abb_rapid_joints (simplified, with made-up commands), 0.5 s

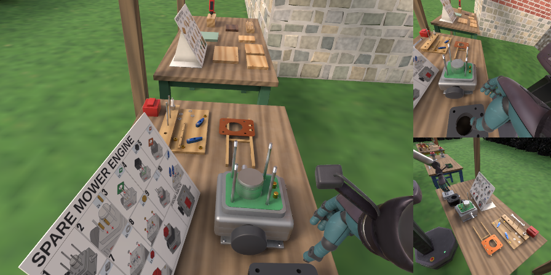R joints -85 63 -64 118 27 49 130, 394 74 226, 35 -9 -93, -42 -90 -7, 64, tips 15 8 124, 21 87 126, 4 87 125, -13 87 121, -28 89 109. Torso joints 784. Base. Camera 569 359 628, 4 -81 -59, -100 -6 3
MoveAbsJ [-84.8,63.0,-63.9,118.2,27.2,49.3,130.5], v10, fine, tool0;
g_MoveTo 63.6;
Set_thumb [15.3,8.5,124.3];
Set_index [20.7,87.0,125.7];
Set_middle [4.4,87.1,125.3];
Set_ring [-12.8,86.9,121.5];
Set_little [-27.8,89.0,109.0];
Set_torso [783.6];
Set_base [0.0,0.0,0.0];

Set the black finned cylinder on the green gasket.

MoveAbsJ [-73.0,64.6,-57.8,111.5,36.8,59.7,137.5], v100, fine, tool0;
g_MoveTo 64.4;
Set_thumb [15.4,7.8,124.4];
Set_index [20.7,86.7,125.7];
Set_middle [4.3,87.2,125.5];
Set_ring [-12.8,86.6,121.5];
Set_little [-27.8,89.1,108.9];
Set_base [0.0,-0.2,0.0];
